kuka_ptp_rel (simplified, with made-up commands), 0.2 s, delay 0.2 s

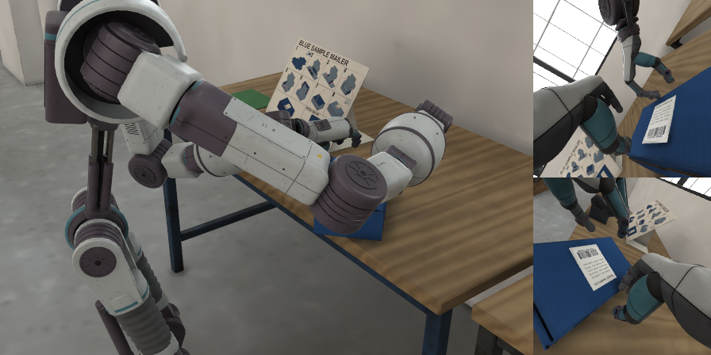R joints 66 28 -67 81 88 -63 -49, 692 10 904, 0 1 -100, 2 100 1, 38, tips 21 29 153, 29 88 154, 6 88 155. L joints 15 15 -38 125 -46 -79 28, 579 102 973, 48 47 -75, -86 7 -50, 40, tips 17 -13 151, 22 -93 155, 9 -55 92. Torso joints 557. Base. Camera -28 -1406 1741, 22 86 -47, 97 -26 -2

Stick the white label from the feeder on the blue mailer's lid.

R: PTP_REL {A1 -0.49, A2 0.96, A3 -0.20, A4 2.34, A5 -0.67, A6 0.39, A7 1.46}
R: GRIP(38.3)
L: PTP_REL {A1 -1.23, A2 5.24, A3 5.58, A4 3.93, A5 11.41, A6 1.75, A7 -0.21}
L: GRIP(31.1)
L: SET_thumb({thumb_x 0.7, thumb_y -1.3, thumb_z 0.2})
